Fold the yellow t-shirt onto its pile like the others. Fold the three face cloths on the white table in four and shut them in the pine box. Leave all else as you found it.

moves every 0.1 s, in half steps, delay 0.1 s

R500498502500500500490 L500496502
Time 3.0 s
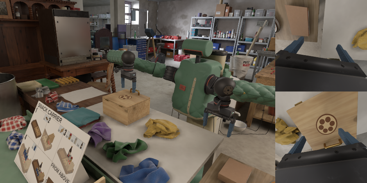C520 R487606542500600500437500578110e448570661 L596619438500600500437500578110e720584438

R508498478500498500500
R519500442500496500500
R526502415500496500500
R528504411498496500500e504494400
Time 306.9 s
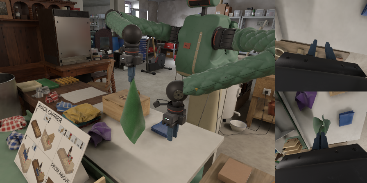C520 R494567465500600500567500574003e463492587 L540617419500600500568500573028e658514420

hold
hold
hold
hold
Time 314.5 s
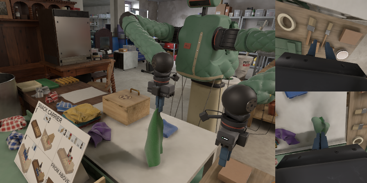C520 R526592435500600500573500432003e489497552 L571605369500600500568500573028e683513423

hold
hold
hold
hold
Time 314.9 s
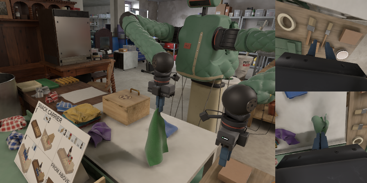C520 R526592435500600500573500432003e489497552 L572605369500600500568500573028e683513423

hold
hold
hold
hold
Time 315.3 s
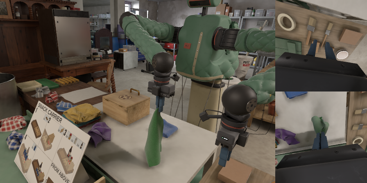C520 R526592435500600500573500432003e489497552 L572605369500600500568500573028e683513423

hold
hold
hold
hold
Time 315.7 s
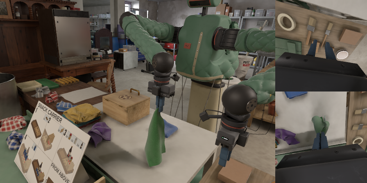C520 R526592435500600500573500432003e489497552 L572605369500600500568500573028e683513423

hold
hold
hold
hold
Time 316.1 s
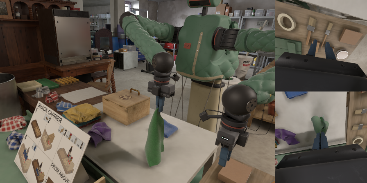C520 R526592435500600500573500432003e489497552 L572605369500600500568500573028e683513423

hold
hold
hold
R478512502500498500500e508530486
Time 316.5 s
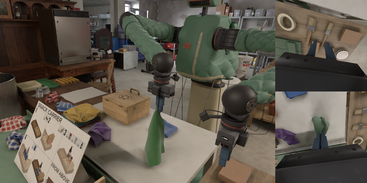C520 R526592435500600500573500432003e489497552 L572605369500600500568500573028e683513423

R456530501500494500500e504540488
R448536501500494500500
R448538503500494500500
R450536503500492500500
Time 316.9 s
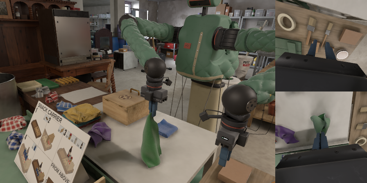C520 R517599435500600501576501435003e488500552 L572605369500600500568500573028e682513423

R452534501498492500500
R452536501498490500500
R450536501498484502500
R450536503500478502500
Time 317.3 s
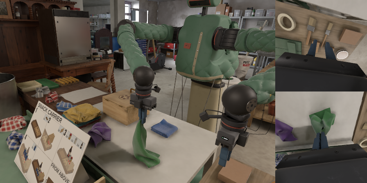C520 R506608434500600500580500441003e485508553 L572605369500600500568500573028e683513423

R448536501500474500500
R448538501500472500500
R454534503498476500500
R472518503498486500500
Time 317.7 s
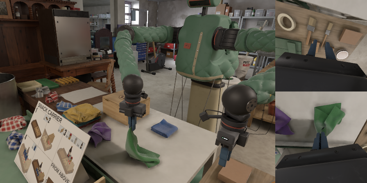C520 R495617434500600501590500457003e484516554 L572605369500600500568500573028e683513423

R490504504
R502496504500498502500
hold
hold
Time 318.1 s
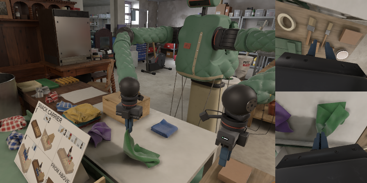C520 R493619434500600500592500461003e483519555 L572605369500600500568500573028e683513423

hold
R500496504500508494500 L477512532500486498500
R500496504502518486500 L455526563500472498500
R498498504502522484500 L443532575500468500500
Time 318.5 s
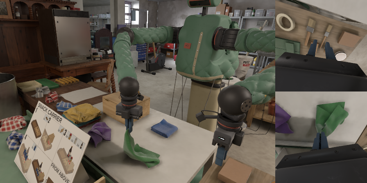C520 R493618434503600500590498457003e483519555 L568607374500600501563499578028e681513423

R500500504500522484500 L445530571500468500500e442510491
R500498504500522484500 L447532571500468500500e436506491
R500496504500522484500 L447532573500468500500e432512491
R500496504502522484500 L447532573500468502500e436514493
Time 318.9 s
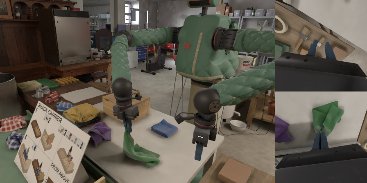C520 R492619434515599500581488443003e481523556 L556615389500600500542500591028e673514421

R500498504502522484500 L445532573500468502500e428518493
R500498502502522484500 L447532569500468500500e428516495
R500496502502522484500 L447534573500468500500
R500500504504520484500 L449534573498472500500
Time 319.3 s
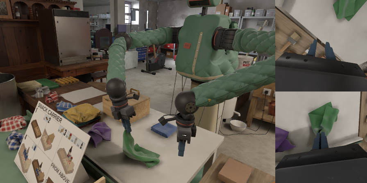C520 R492619434527596498568480430003e480527558 L544623404500600500518500598028e662515420

R500498504504518484500 L453534571496474500500
R500496504506518486500 L455536575494472500500e424522502
R498498504508518486500 L453536575494472500500e418520504
R500498504508518486500 L453536573494474500500e416520506
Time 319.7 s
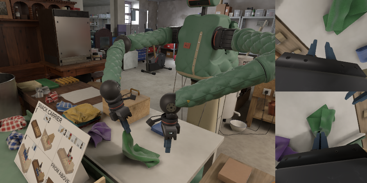C520 R492619434537593497555476420003e479531559 L533631420500600497497503600028e649519420

R498500504508518486500 L455538571494474500500
R498496502508518486500 L453534573494474500500
R500498502506516486500 L457532569494474500500e420526514
R502498504504510492500e528528477 L475518543496484500500
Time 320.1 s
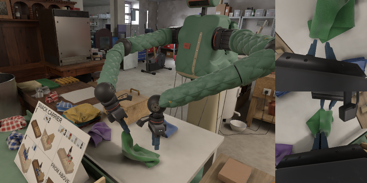C520 R491620434547588497541475412003e480536559 L523641435502600493477508597028e634522422

Le472518507
hold
hold
hold
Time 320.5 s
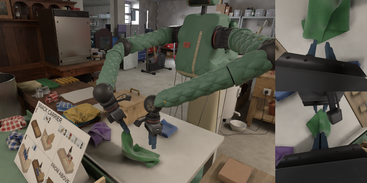C520 R492620434549587497538476411003e480536559 L521642438502600492472509596028e628523423

hold
hold
L500510500500502500500
L502524496
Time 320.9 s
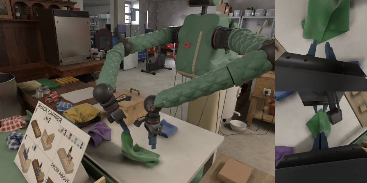C520 R491620434549587497538476411003e480536559 L521643438502600492472509596028e628523423

L502530496498502500500
L502530494498504500500
L502530494498504500500
L502528496498502500500
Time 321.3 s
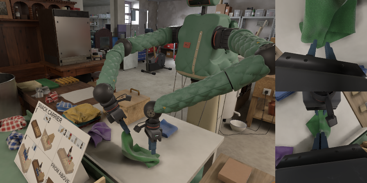C520 R491620434549587497538476411003e480536559 L521650436502600491475509596028e627527423

L500514498498502500500
hold
L500498504500500500497
Le482504504
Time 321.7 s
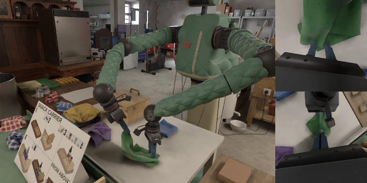C520 R491620434549587497538476411003e480536559 L521653436502599490476510597028e626530424

hold
R500496504 L500496502
hold
hold
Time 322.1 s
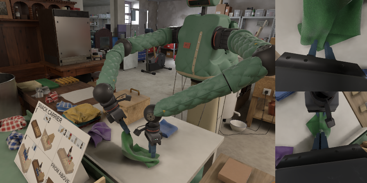C520 R491620434549587497538476411003e480536559 L521653436502600490476510596025e625529424

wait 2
L502498502498500500497
hold
L500496502500500500497
hold
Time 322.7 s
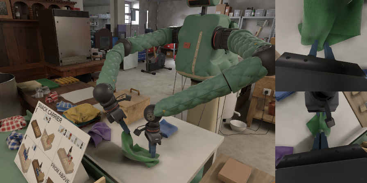C520 R491620434549587497538476411003e480536559 L521653436502599490476510596020e625528424

L500498504500500500497
hold
L502498504500500500497
hold
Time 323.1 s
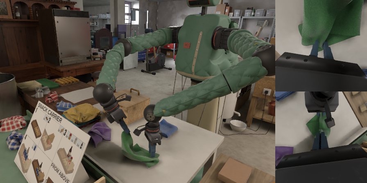C520 R491620434549587497538476411003e480536559 L521653436502599490476510596014e625529424

L500498502500500500497
hold
L500496502500500500497
hold
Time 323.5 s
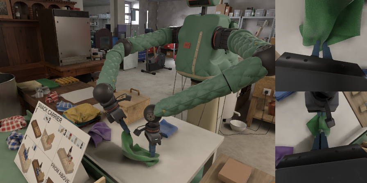C520 R491620434549587497538476411003e480536559 L521653436502600490476510596007e625529424

L502498504500500500497
hold
hold
L500498502
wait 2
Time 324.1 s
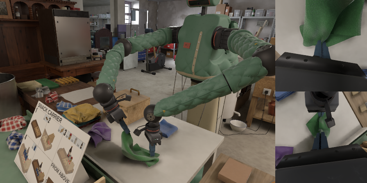C520 R491620434549587497538476411003e480536559 L521653436502600490476510596003e625529424

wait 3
R500482508502508498500 L514466498502506500500
R500466514506516496500 L526434493504512500500
R498458518508518496500 L530420493504514500500
R500460518508518496500 L530422495504514500500e534470493
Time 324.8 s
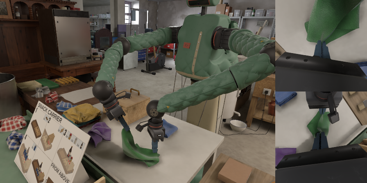C520 R491616435550586496531478408003e478534561 L524645434502600492481508598003e631525422

R500460514506520496500 L528422487504518500500e532468493
R500460512504524496500 L522426480504522500500
R504460512504528494500 L520428476504526500500
R506456510504530494500 L519426474506528498500
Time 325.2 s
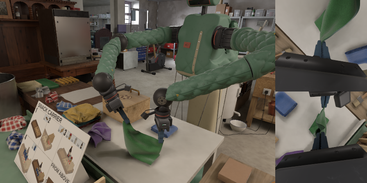C520 R492608438552585491514481403003e473529566 L530629431500600495496505600003e642517421

R506454510504528494500 L521426474504530498500e522476500
R506454510504530494500 L521426472504530500500
R506456510504530496500 L521426472504528500500
R506454510504530496500 L519428472504528500500
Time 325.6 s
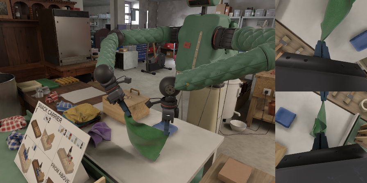C520 R493599439552583482491484402003e467523573 L534613424500600499518501598003e652511420

R510464510504530494500 L512436476502530500500
R510470512504532492500 L504444476500530500500e492488500
R512476512504534490500 L496450478500530498500e484488500
R510478512504534490500 L494454480500530498500e478492500
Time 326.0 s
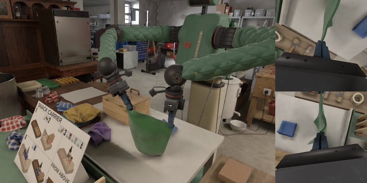C520 R495592441551582472468488406003e463516580 L536600418499600500540500592003e658507421

R512482514506534492500 L496456480500530500500e480496500
R514476512506534492500 L496452480500530500500e482492500
R514476512504534492500 L498450480500530500500e480494500
R512480514504530492500 L498456482500526500500e478496500
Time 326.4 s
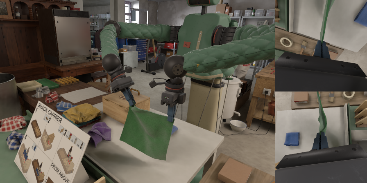C520 R497588443547580463443495418003e460509586 L535591413500600501560499580003e659504421

R506486510504518494500 L498472490498516500500e480498500
L498488500498506500500
hold
L500498502
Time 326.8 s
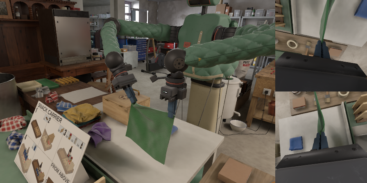C520 R499586444546579459435498424003e459505588 L535586411500600500568500573003e659502421

hold
hold
L504494504
R502496504500502500500
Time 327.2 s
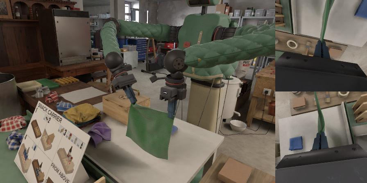C520 R498586444546579459435499424003e459505588 L535586410500600500568500574003e659502421

L502496504
hold
hold
hold
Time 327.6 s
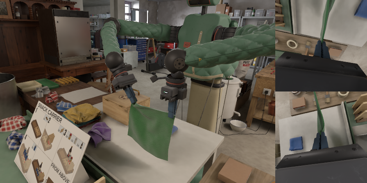C520 R499586444545579459434499425003e459505588 L535586410500600500568500574003e659502421

R500496504
hold
hold
hold
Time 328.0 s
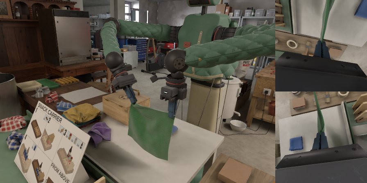C520 R499586444545579459434499425003e459505588 L535586410500600500568500574003e659502421

hold
hold
hold
hold
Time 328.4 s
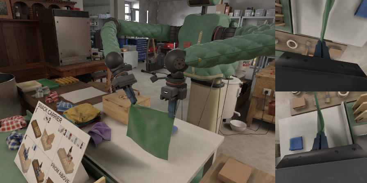C520 R499586444545579459434499425003e459505588 L535586410500600500568500574003e659502421

hold
hold
hold
hold
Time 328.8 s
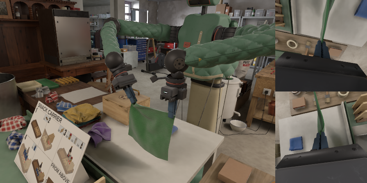C520 R499586444545579459434499425003e459505588 L535586410500600500568500574003e659502421

hold
hold
hold
hold
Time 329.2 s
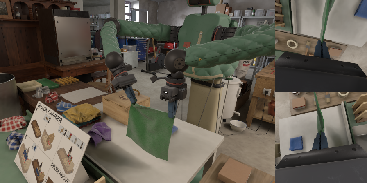C520 R499586444545579459434499425003e459505588 L535586410500600500568500574003e659502421

hold
hold
hold
hold
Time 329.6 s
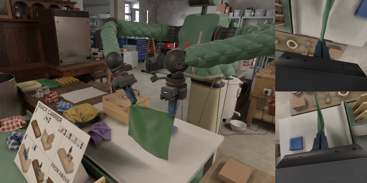C520 R499586444545579459434499425003e459505588 L535586410500600500568500574003e659502421

hold
R524520520496498504500 L524522518498500502500
R547542535492496506500 L549550533
R555548543492496506500 L559556541496500504500
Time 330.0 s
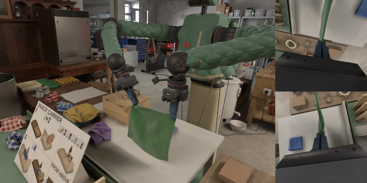C520 R502590446545579458435496424003e459504589 L539591413500600500568501574003e661503421

R551540543494496506500 L553544541
R545534545 L549538543
R541528547 L543530547
R541524549 L541524549
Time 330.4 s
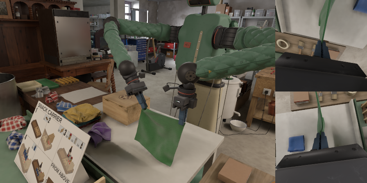C520 R513599455543579456437491423003e458503592 L550601421498600498568503574003e672509422

R539522547 L541522547e518510504
R541526547 L543524547e516508504
R539528545 L539526543
R539532541502498498500 L537532541502500498500
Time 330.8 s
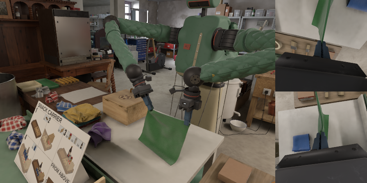C520 R522605465543579456437491423003e458501594 L559607431498600498568503574003e679511423

R537542539 L535542541504500496500
R533546539502498498500 L533546539
R531546537502498498500 L531546535502502498500
R529548535502498500500 L531546533e494518498
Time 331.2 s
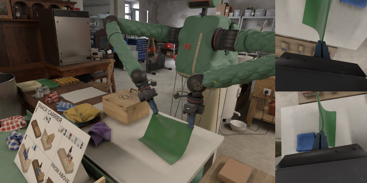C520 R529615473545579458438493422003e458501593 L566616439499600500568501574003e683515423

R527546531 L529544531e490516498
R518526520 L518528522
R506508510
hold
